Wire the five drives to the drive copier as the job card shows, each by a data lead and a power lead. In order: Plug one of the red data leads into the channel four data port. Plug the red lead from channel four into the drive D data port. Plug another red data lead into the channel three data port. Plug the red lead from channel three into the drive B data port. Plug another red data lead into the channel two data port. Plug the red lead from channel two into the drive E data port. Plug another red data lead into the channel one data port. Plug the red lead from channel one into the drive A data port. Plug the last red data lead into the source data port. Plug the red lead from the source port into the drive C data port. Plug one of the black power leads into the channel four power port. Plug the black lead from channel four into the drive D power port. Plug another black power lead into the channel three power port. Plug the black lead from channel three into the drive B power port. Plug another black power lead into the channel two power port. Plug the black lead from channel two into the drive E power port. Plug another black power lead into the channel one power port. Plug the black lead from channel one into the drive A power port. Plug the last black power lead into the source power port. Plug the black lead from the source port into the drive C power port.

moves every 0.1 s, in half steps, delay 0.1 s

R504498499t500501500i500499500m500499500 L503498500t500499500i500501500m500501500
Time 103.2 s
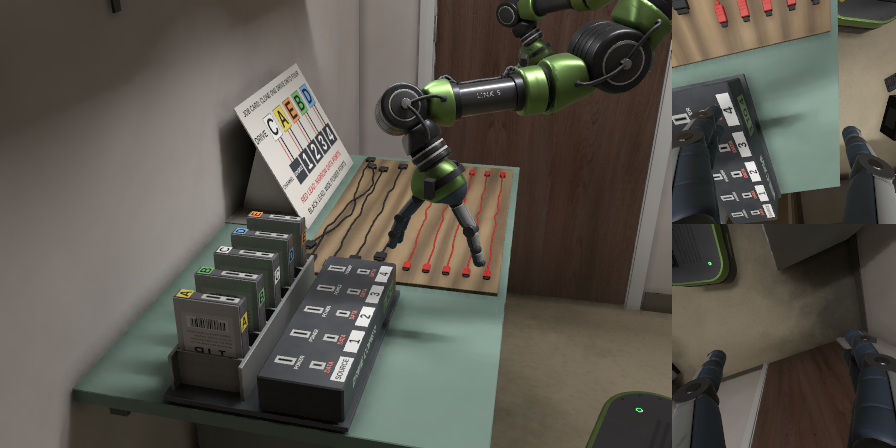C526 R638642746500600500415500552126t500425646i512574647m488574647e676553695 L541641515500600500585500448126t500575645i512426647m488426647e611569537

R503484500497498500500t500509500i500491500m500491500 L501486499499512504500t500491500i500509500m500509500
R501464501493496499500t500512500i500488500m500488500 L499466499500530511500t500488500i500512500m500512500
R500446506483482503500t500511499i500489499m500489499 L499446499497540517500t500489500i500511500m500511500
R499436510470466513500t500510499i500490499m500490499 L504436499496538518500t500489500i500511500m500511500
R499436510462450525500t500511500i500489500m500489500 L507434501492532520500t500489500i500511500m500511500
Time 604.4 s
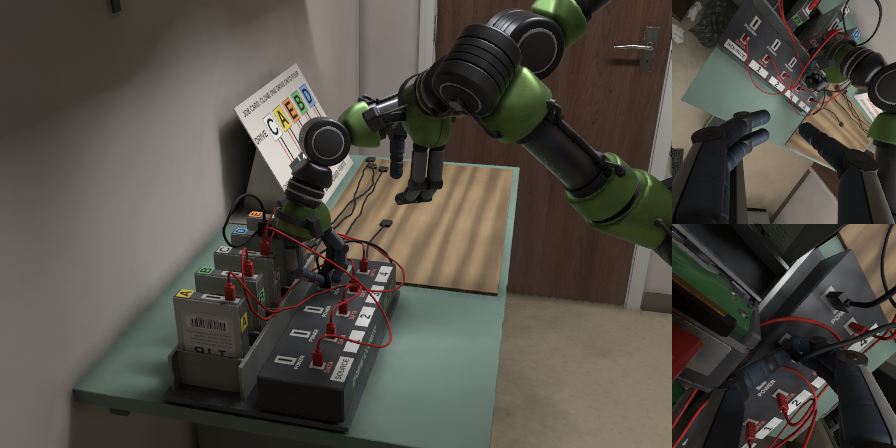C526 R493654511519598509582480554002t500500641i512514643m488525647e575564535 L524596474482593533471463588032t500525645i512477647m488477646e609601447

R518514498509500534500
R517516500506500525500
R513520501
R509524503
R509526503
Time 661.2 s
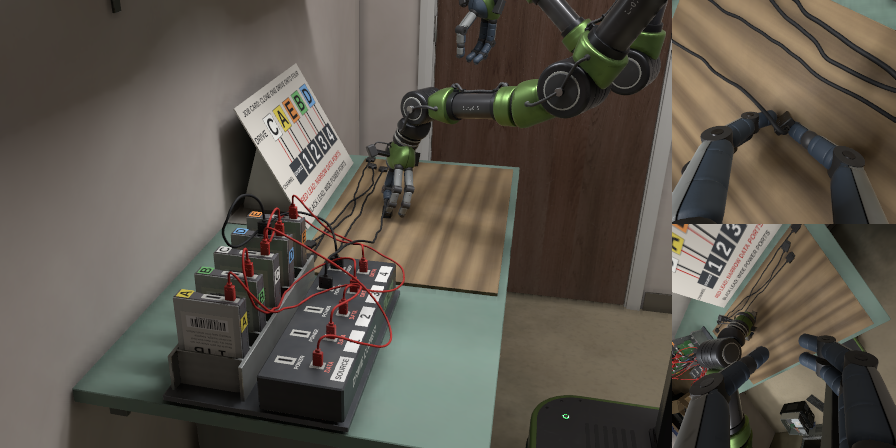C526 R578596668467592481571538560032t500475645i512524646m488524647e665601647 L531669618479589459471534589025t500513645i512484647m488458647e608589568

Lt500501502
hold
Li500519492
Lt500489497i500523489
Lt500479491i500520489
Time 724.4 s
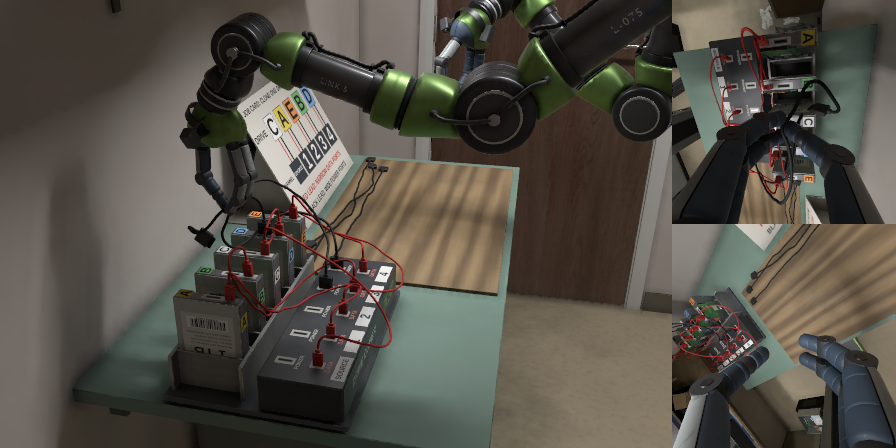C526 R556596591467592481571538560032t500475645i512524646m488524647e644601570 L462611496511599488410515542000t500507646i512494648m488496647e554570475

L504456499
L503468500
hold
hold
hold
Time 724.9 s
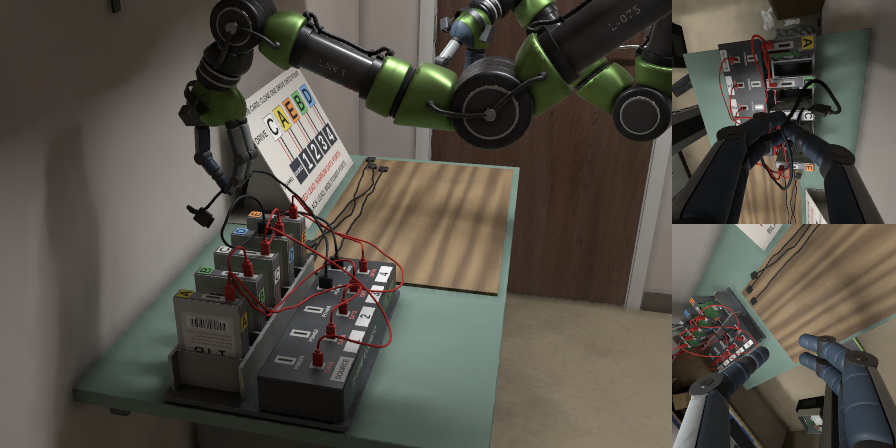C526 R556596591467592481571538560032t500475645i512524646m488524647e644601570 L462603497512599488410516542000t500507646i512494648m488496647e552569476

hold
hold
hold
hold
hold
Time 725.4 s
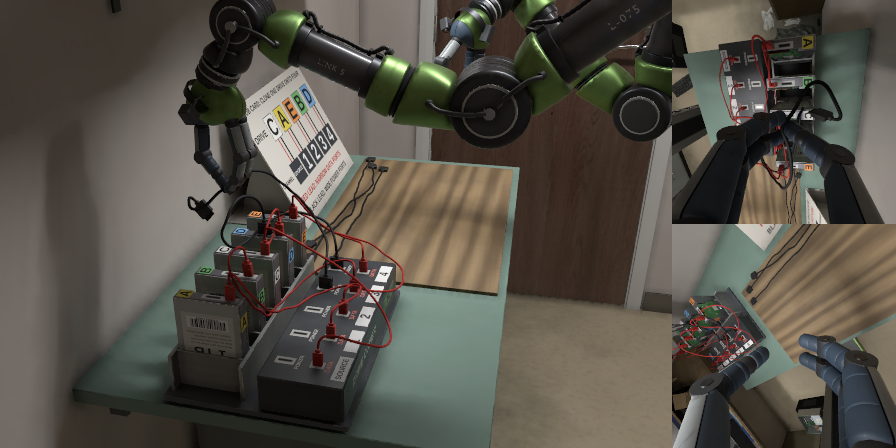C526 R556596591467592481571538560032t500475645i512524646m488524647e644601570 L462603497512599488410516542000t500507646i512494648m488496647e552569476

hold
hold
hold
hold
L508496486496510510500
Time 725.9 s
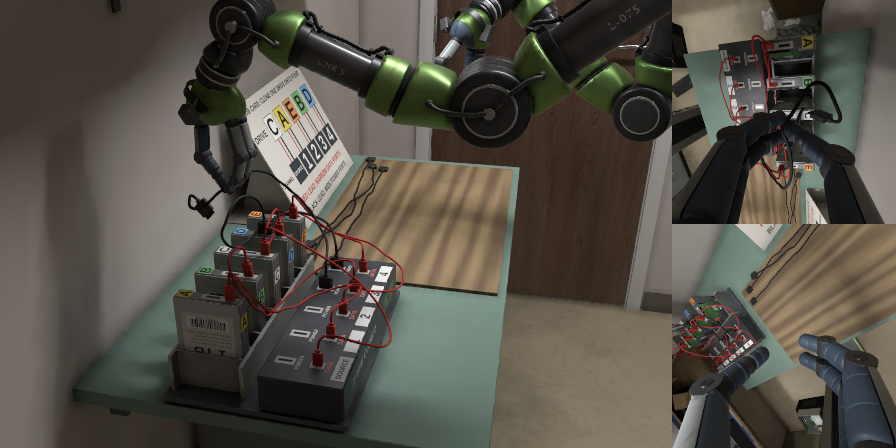C526 R556596591467592481571538560032t500475645i512524646m488524647e644601570 L462603497512599488410516542000t500507646i512494648m488496647e552569476

L512496476492520520500
L518496467488528527500
L519496463486530528500
L521496462485532527500
L518498462485532527500
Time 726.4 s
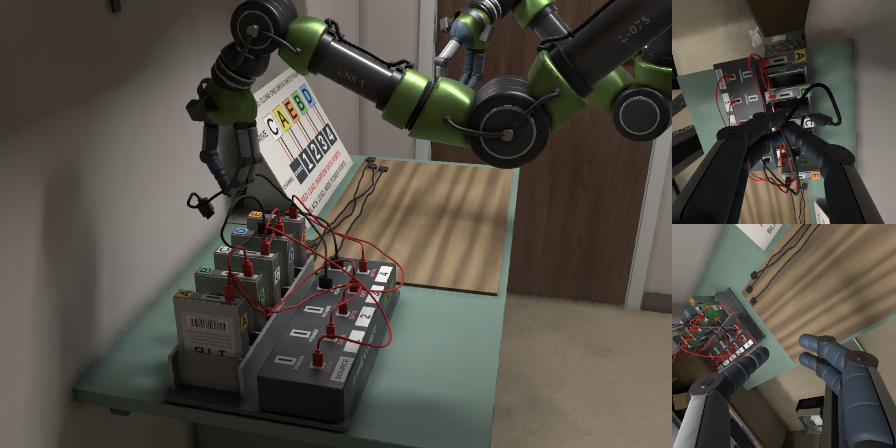C526 R556596591467592481571538560032t500475645i512524646m488524647e644601570 L463603492497598482415507552000t500507646i512494648m488496647e559576474

L516498463485532527500
L516498463486532528500
L518498462485534530500
L519498460485534530500
L519498460485532530500
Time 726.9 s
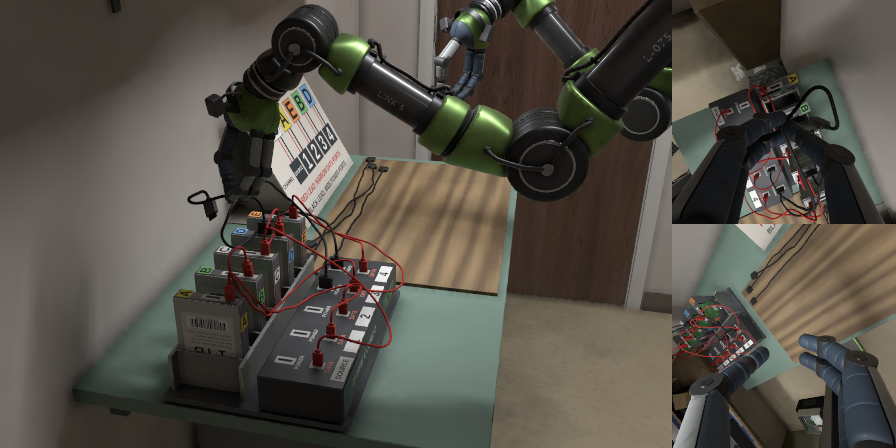C526 R556596591467592481571538560032t500475645i512524646m488524647e644601570 L466603485473593475429498570000t500507646i512494648m488496647e571586469

L518498462486532528500
L518498462486532528500
L516498463486530526500
L512498473489522520500
hold
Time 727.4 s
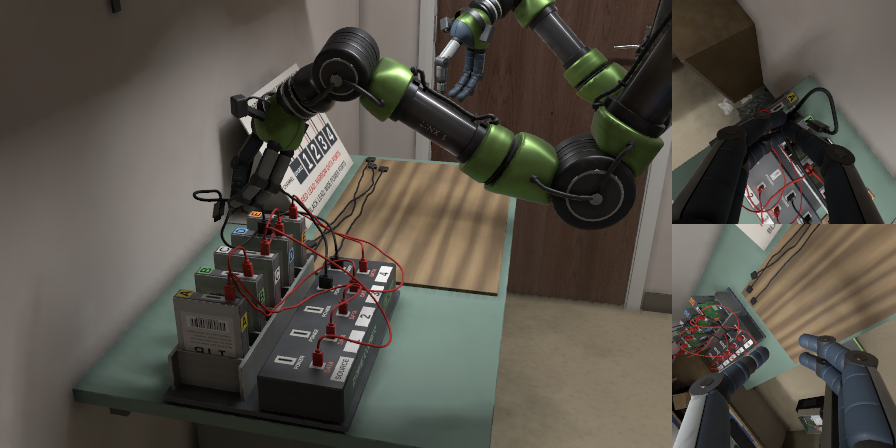C526 R556596591467592481571538560032t500475645i512524646m488524647e644601570 L468602477450583475448493585000t500507646i512494647m488496647e584593464

hold
hold
hold
hold
hold
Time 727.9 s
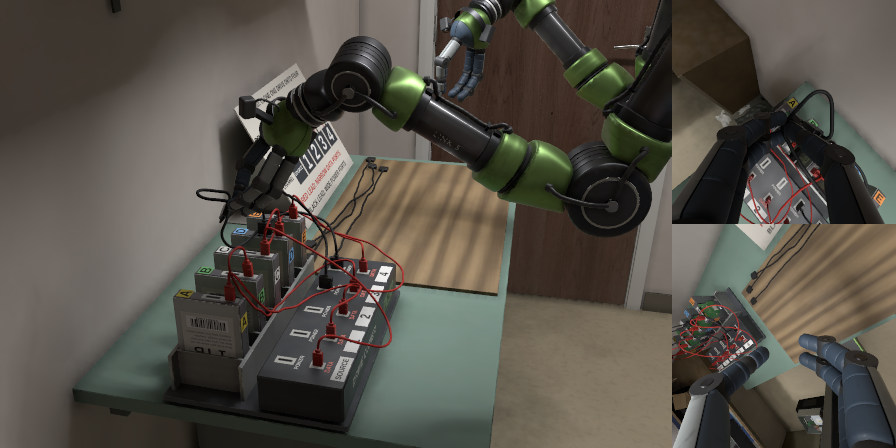C526 R556596591467592481571538560032t500475645i512524646m488524647e644601570 L469602475444580476452493588000t500507646i512494647m488496647e587594463

hold
hold
L504498501
L503498503 B500501500
L504498504 B500503500
L504498507 B500504500
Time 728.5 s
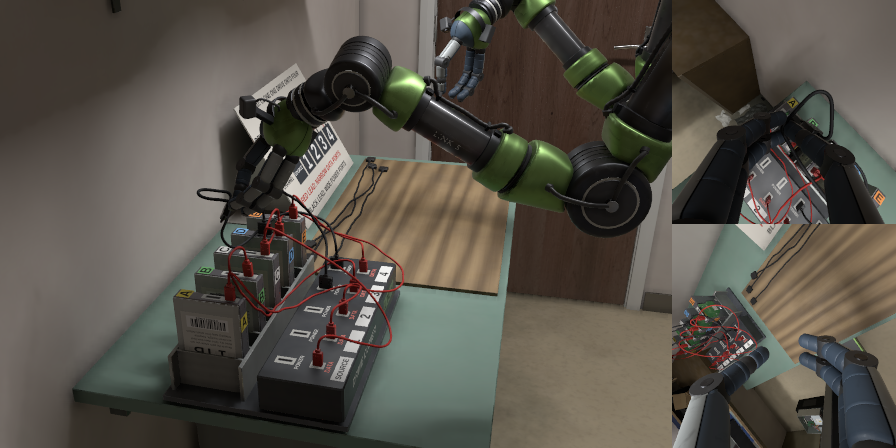C526 R556596591467592481571538560032t500475645i512524646m488524647e644601569 L469602475444580476452493588000t500507646i512494647m488496647e587594462

L504500507 B500504500
L504500510 B500505500
L506498514 B500506500
L507498515 B500507500
L509498517 B500507500
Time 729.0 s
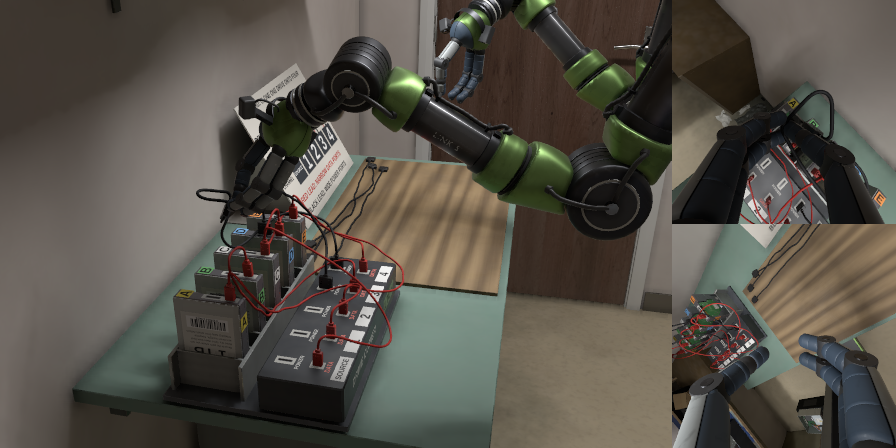C526 R556596588467592481571538560032t500475645i512524646m488524647e643601566 L469602475444580476452493588000t500507646i512494647m488496647e586595460

L507498518 B500508500
L507498521 B500509500
L509498523 B500510500
L510500524 B500511500
L510500527 B500511500
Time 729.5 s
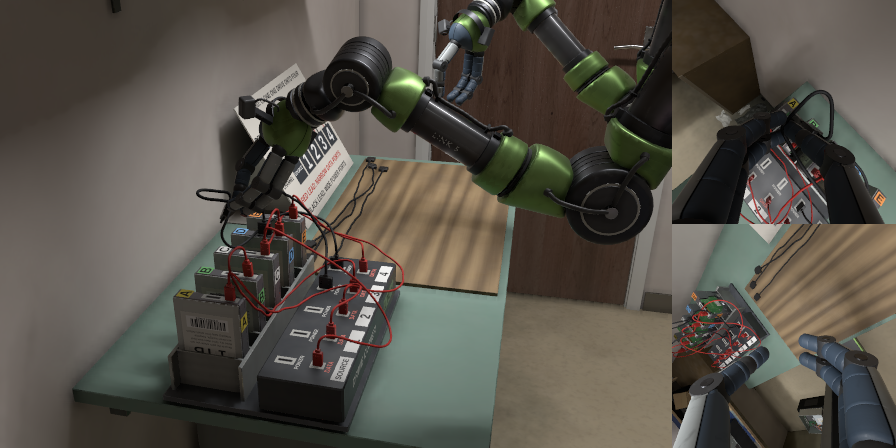C526 R555596584467592481571538560032t500475645i512524646m488524647e642601563 L469602474444580476452493588000t500507646i512494647m488496647e586595458

L510500530 B500512500
L510498530 B500512500
L512498531 B500513499
L512498534 B500514499
L513498535 B500515500
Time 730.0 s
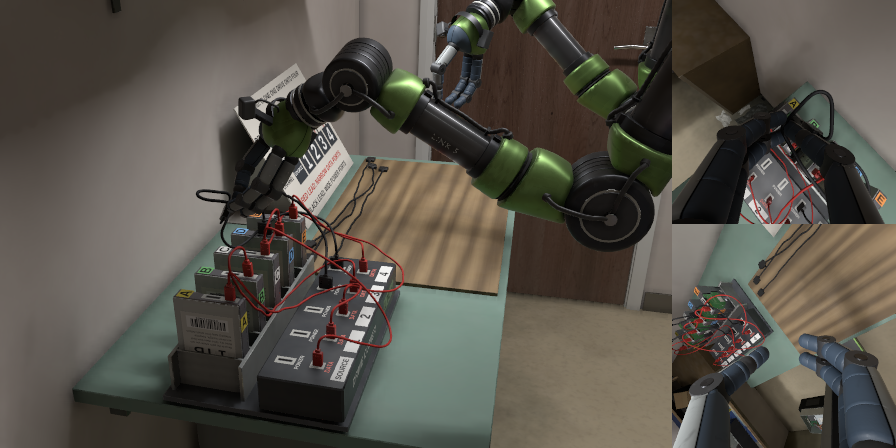C526 R553596578467592481571538560032t500475645i512524646m488524647e640601557 L469602474444580476452493588000t500507646i512494647m488496647e585595453

L512498534 B500515500
L513498535 B500515500
L512498537 B500515500
L513498541 B500516500
L513498541 B501516500
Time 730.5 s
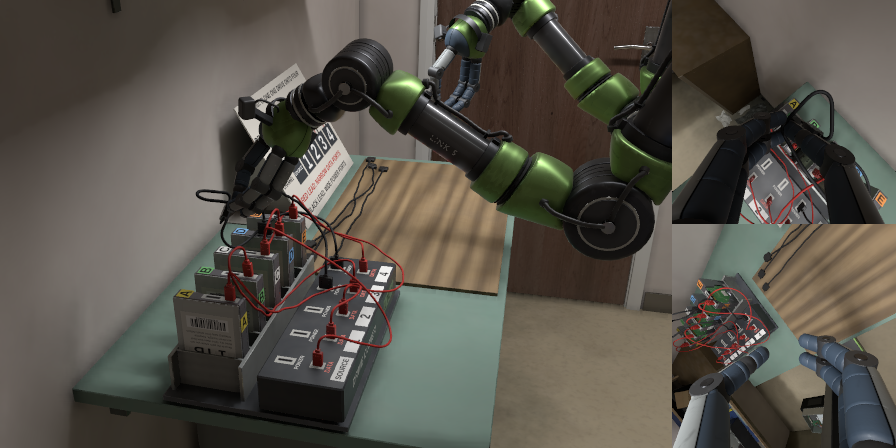C526 R551596570467592481571538560032t500475645i512524646m488524647e638601549 L469602474444580476453493588000t500507646i512494647m488496647e583595448

L513498541 B501517500
L513500541 B500517500
L513500541 B499517500
R503498497 L516498541 B500517500
L516496544 B500518500
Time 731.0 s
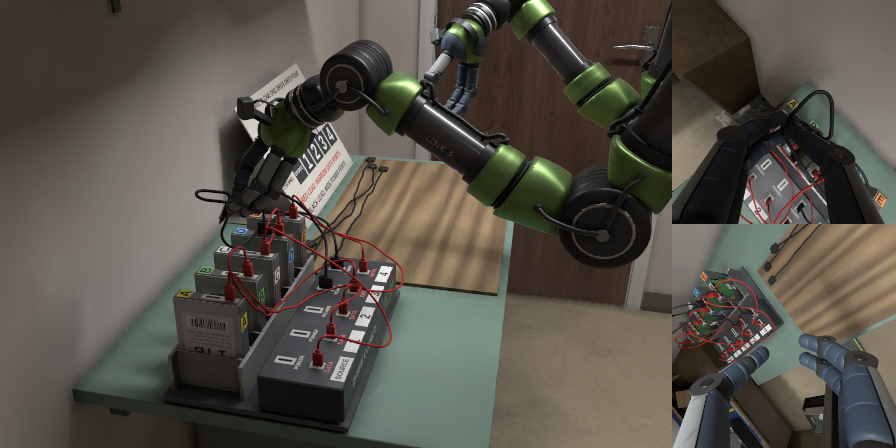C526 R548596561467592481571538560032t500475645i512524646m488524647e635601539 L469602474445580476452494588000t500507646i512494647m488496647e581595441

L515498545 B500518500
L513500544 B500518500
L513500544 B500518500
L513498544 B500518499
L515498542 B500517499
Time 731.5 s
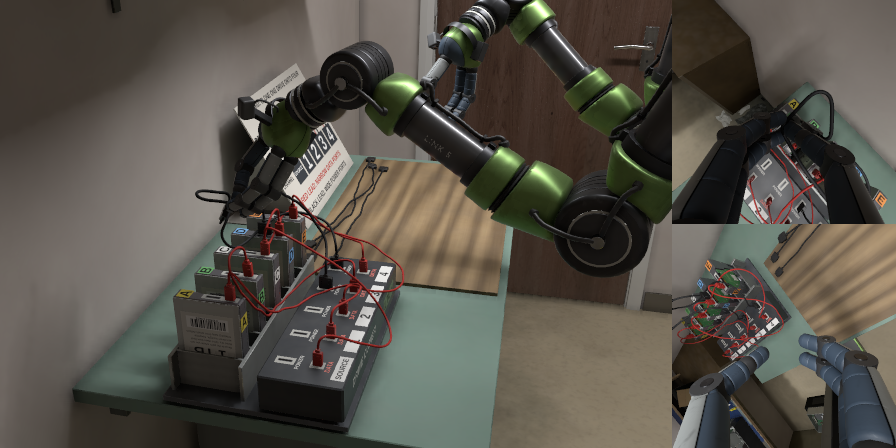C526 R546596552467592481571538560032t500475645i512524646m488524647e633601531 L469602474444580476452494588000t500507646i512494647m488496647e579594436

L516498544 B500517500
L516498544 B500517500
L516498544 B500518500
L513498541 B500517500
L513498541 B500517500
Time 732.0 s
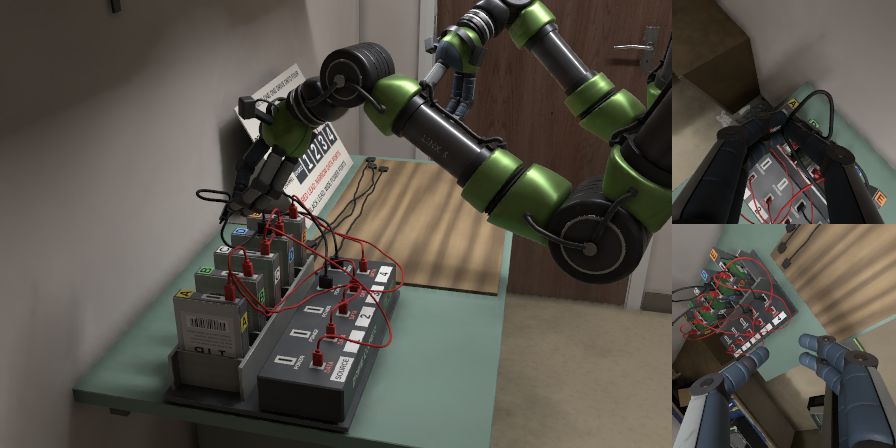C526 R543596544467592481571538560032t500475645i512524646m488524647e631601522 L469602474444580476453494588000t500507646i512494647m488496647e576593430

L512498539 B500516500
L513498541 B500516500
L513498538 B500516500
L515498539 B500516500
L513498535 B500515500
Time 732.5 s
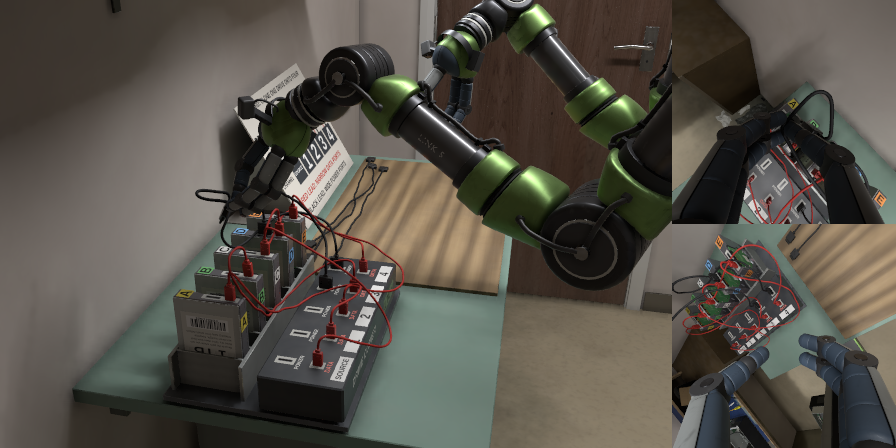C526 R541596535467592481571538560032t500475645i512524646m488524647e628601514 L469602474444580476453493588000t500507646i512494647m488496647e573592426

L513498535 B500514500
L512498534 B500514500
L512500534 B500513500
L512500531 B501513499
L510498530 B501512499
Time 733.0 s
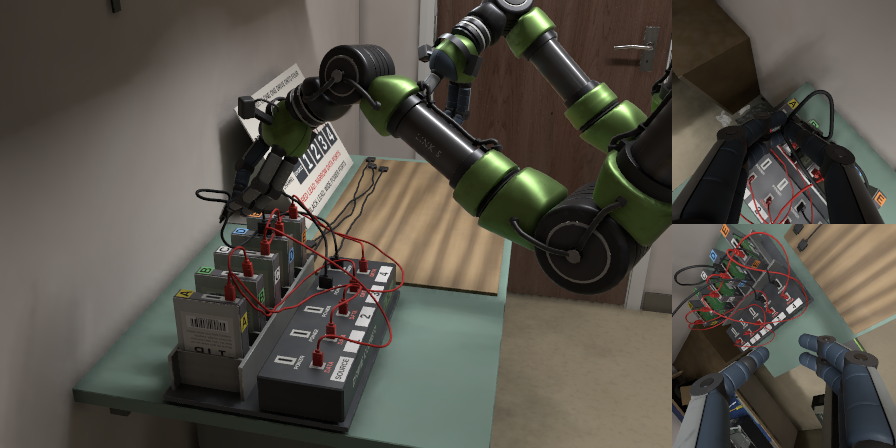C526 R539596528467592481571538560032t500475645i512524646m488524647e626601506 L469602474444580476453494588000t500507646i512494647m488496647e571591422

L510498527 B500511500
L510498527 B500510501
L512498525 B500510500
L509498523 B500510500
L509498520 B500509500
